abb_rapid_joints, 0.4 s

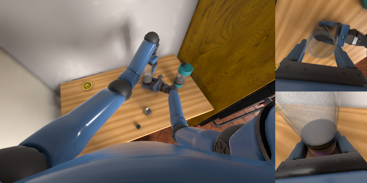R joints 9 9 70 71 -55 91, 615 -129 21, 63 68 -36, 73 -68 0, 74. L joints -33 55 48 0 -103 163, 615 -128 183, 0 0 -100, -76 -65 0, 78. Torso joints 737. Base. Camera 95 -6 796, 49 -5 -87, -9 -100 0
T_ROB_R: MoveAbsJ [9.4,9.3,69.8,71.5,-55.1,91.5], vmax, fine, tool0;
T_ROB_R: g_MoveTo 74.3;
T_ROB_L: MoveAbsJ [-32.7,54.8,47.9,-0.1,-102.6,163.4], vmax, fine, tool0;
T_ROB_L: g_MoveTo 78.5;
Set_torso [736.8];
Set_base [0.0,0.0,0.0];

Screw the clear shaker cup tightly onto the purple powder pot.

T_ROB_R: MoveAbsJ [9.3,9.4,69.3,71.4,-54.9,91.4], vmax, fine, tool0;
T_ROB_R: g_MoveTo 65.0;
T_ROB_L: MoveAbsJ [-32.7,54.8,47.7,0.0,-102.4,123.2], vmax, fine, tool0;
T_ROB_L: g_MoveTo 74.5;
